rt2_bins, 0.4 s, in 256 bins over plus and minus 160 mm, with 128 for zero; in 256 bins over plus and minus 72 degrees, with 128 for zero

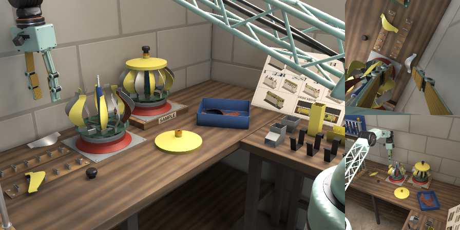R 1071 108 988, -2 -4 -100, 95 30 -3, 74. Base. Camera -42 624 1371, 64 -67 -38, -73 -69 -1

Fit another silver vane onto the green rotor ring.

0 138 134 56 125 126 121 148 128 128 128
